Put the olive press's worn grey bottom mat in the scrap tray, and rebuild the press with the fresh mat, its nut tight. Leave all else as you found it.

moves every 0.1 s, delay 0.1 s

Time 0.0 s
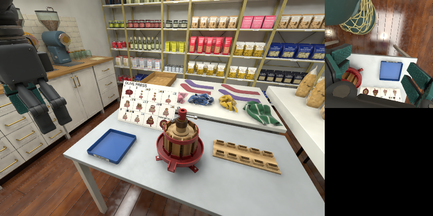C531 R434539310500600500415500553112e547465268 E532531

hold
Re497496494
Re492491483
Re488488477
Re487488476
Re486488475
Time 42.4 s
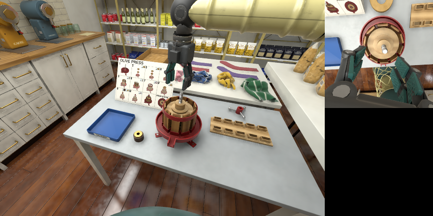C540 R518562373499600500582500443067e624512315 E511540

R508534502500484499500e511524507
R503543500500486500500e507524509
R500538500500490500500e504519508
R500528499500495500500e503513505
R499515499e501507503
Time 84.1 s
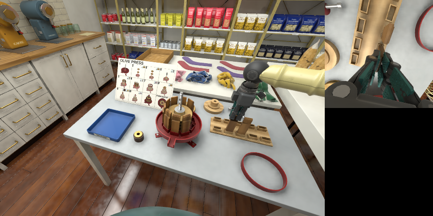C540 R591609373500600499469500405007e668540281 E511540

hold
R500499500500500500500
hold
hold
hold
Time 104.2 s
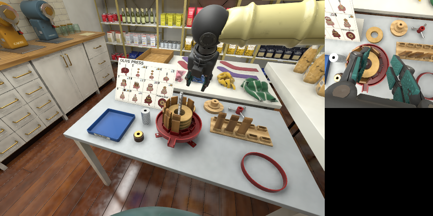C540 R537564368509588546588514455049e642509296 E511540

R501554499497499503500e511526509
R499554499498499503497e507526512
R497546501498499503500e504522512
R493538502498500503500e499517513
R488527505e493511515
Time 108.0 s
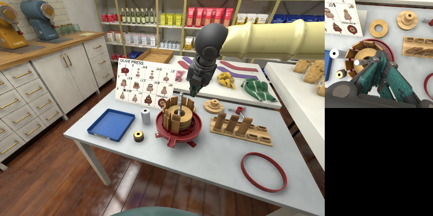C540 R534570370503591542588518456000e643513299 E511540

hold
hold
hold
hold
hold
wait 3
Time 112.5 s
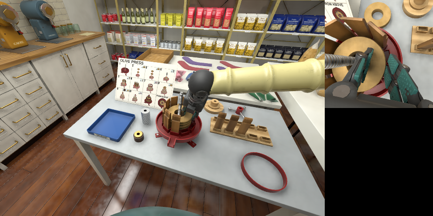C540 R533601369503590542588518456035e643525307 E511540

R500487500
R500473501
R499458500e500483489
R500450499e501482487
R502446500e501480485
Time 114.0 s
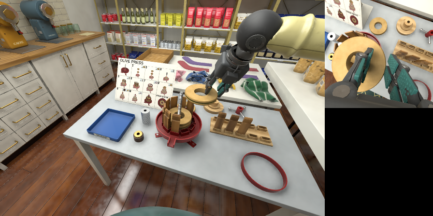C540 R555566360488591541598517489035e665527276 E511540

R541527483500485500500e532539457
R541528484499490500500e527536457
R540528484499495500500e523534458
R536531485500498500500
R532536487
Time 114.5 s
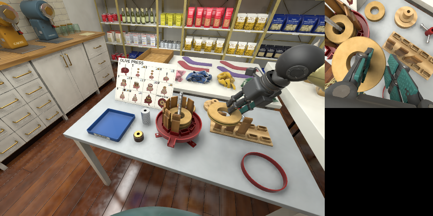C540 R577583352482590538598517506035e680547253 E511540

R520544491
R509549496
R502551499
R499551499e502519501
R499551499
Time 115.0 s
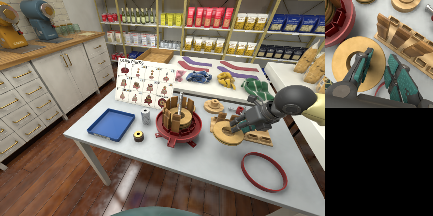C540 R584611350482591538598517506035e683559246 E511540

R499549499
R499542499
R499533499
R499524500
R499515500
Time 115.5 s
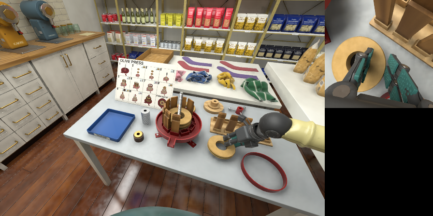C540 R584632350482591539598517506035e683565248 E511540

R499507499
hold
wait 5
R499499500
hold
hold
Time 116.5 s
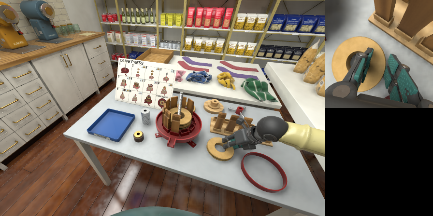C540 R583634349482591538598517506035e683565248 E511540

R500499500500500500510
hold
R500499500
R500499500
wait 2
R499487500
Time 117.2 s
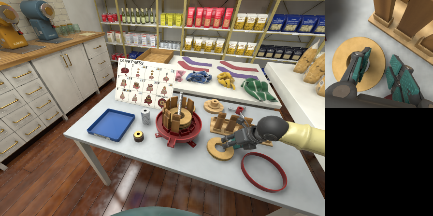C540 R584634350482591539598517506045e683565248 E511540

R499473500500501500500e500494497
R497460501500506500500e499491501
R494455503499510500500
R481460508499512500500
R467469513500513500500
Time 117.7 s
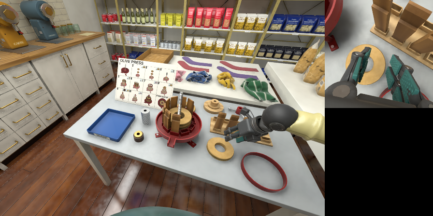C540 R582616351486591540598517495045e681557253 E511540

R458477517500512500500e479475557
R454480519500512500500e474473561
R454483519500512500500e469473561
R454483519500511499500e465474559
R454484518500511500500e462473554
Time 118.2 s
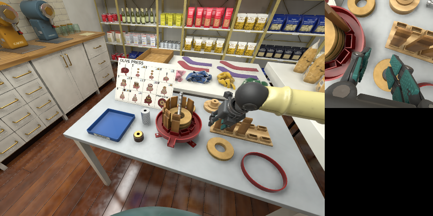C540 R558604360496591542594517472045e666543285 E511540

R455484518500511500500e460475550
R460488516501510500500e462481543
R466495514501507500500e469488534
R474502511500504500500e476494526
R482506508e484499518
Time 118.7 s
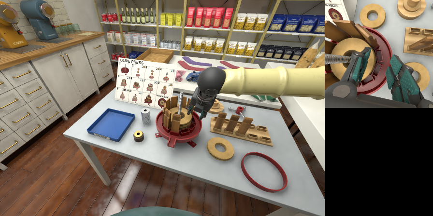C540 R536598369503591542588517456045e647533307 E511540

R490505505
hold
hold
hold
R500506500
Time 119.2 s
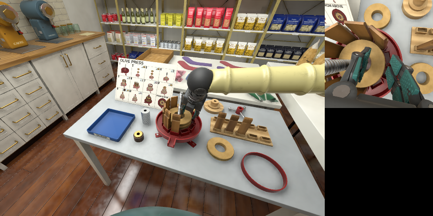C540 R533600370504591542588517455045e645533310 E511540

R500512499
R500513499
R500511500
hold
R499502499
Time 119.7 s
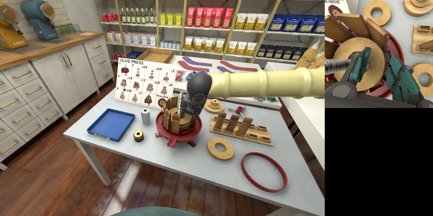C540 R533605370504591542588517456045e645535311 E511540

hold
R500500500500500500460
R500500500500500500460
R500500500500500500460
R500500500500500500490
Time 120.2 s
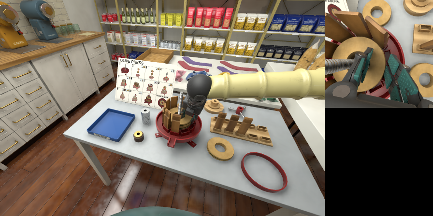C540 R533605370503591542588517456036e645535311 E511540

R500500500500500500490
R500500500500500500490
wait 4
R499487500e502498498
R499472500e502489494
R500459500e501480490
R500451500e500478489
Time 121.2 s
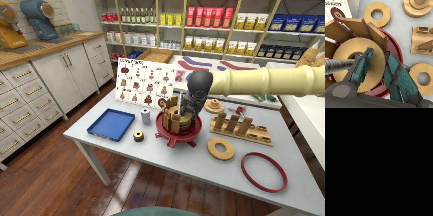C540 R533597370503591542588517456036e645531308 E511540

R500447500e500478488
R501447500e500478488
R502446499e500479487
R504448498e500480487
R507451498500497500500e503484485
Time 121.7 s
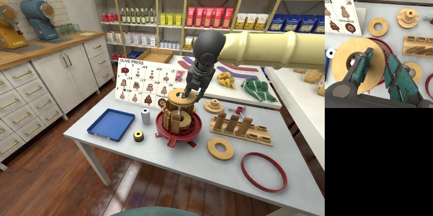C540 R534568369503591542588517456035e645519302 E511540

R511458496501495500500e509490482
R524485490501494500500e524507476
R537511485500493500500e536523470
R544524483500493501500e540531464
R544525482500493501500e538532461
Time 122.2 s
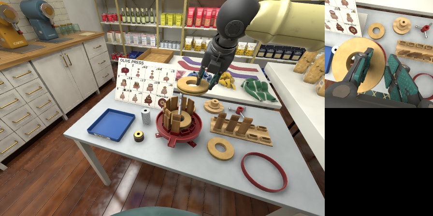C540 R547560364499590543592517466035e659525287 E511540

R541523482500492500500e534531460
R541523482499493500500e532532458
R542524482499493500500e530532455
R541525483500493500500e526532454
R536530485500492500500e522532456
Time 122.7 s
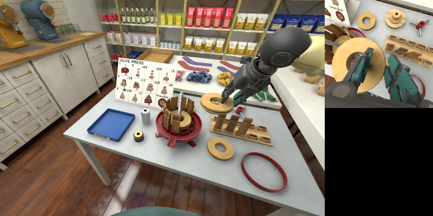C540 R571574355492591542596518480035e676543263 E511540

R530537487500492500500e518532460
R521543491500492500500e512528470
R511548494499492500500e509525480
R504550497499493500500
R500551498500493500500
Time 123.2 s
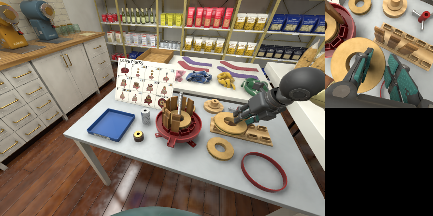C540 R583597350486591540598517495035e682558248 E511540

R499549499501493500500
R499548499500493501500
R499542499500495501500e502516497
R499532500e501514500
R499523500
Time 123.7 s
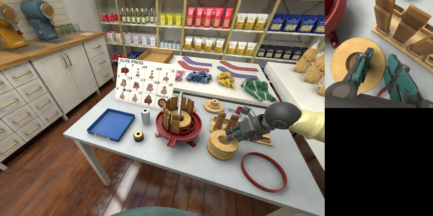C540 R583623350482591538598517506035e683566247 E511540

R499515500
R500507499
hold
R499500500
hold
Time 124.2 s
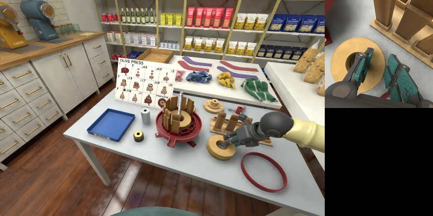C540 R584629350482590539598517506035e684567247 E511540

R499501500499500500511
R500501500
hold
R500499500
hold
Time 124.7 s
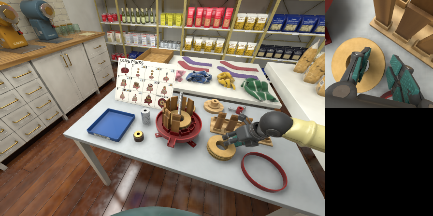C540 R584629350482591538598517506046e684567247 E511540

hold
hold
R499487500
R499474501500501500500
R498462501500505500500
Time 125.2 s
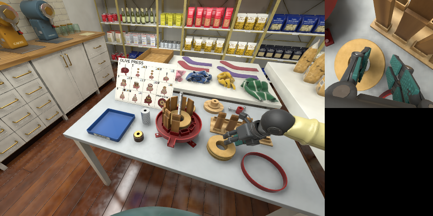C540 R584623350482591538598518505046e683565247 E511540

R494456502500510500500
R481462508500513500500e492482529
R466474514500513499500e486481550
R457485518499512499500e479478562
R454491519500512500500e474478563
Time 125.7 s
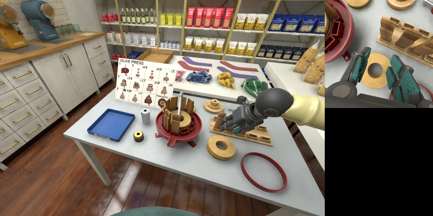C540 R571606355491591541597517483046e677555266 E511540

R453492519500512500500e470479563
R453493518500512500500e465479561
R453493518501511500500e461481558
R454493518501511500500e460483554
R460497516500509500500e463486545
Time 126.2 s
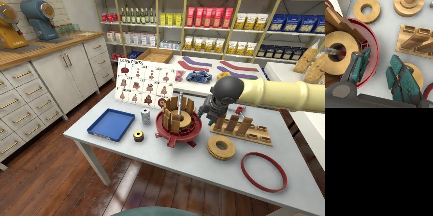C540 R545602365501591542591517461046e658544299 E511540

R468501514500507500500e469492535
R476505510e476498526
R482507507e485501517
R490505505
hold
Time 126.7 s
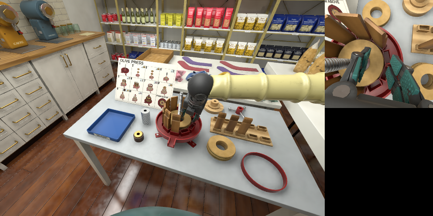C540 R533605370503591542588517456046e646542312 E511540

hold
hold
R499507499
R499513499
R499514500
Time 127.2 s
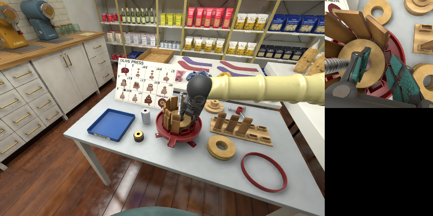C540 R532608370503591542588517456046e646543312 E511540

R499511500e500508503
R499506500
hold
hold
R500500499500500500460
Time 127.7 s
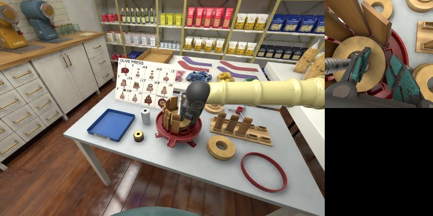C540 R532611370503591542588517456046e646545313 E511540

R500500500500500500460
R500500500500500500460
hold
hold
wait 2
R500486500
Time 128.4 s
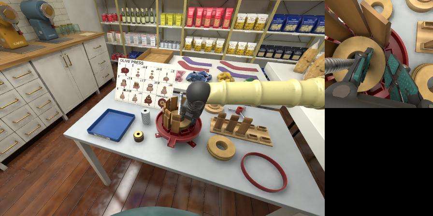C540 R532611370503591542588518456036e646545313 E511540

R500471500e499485495
R499457500e499481493
R499450500e498477492
R500446500e499474490
R501446500e498475490
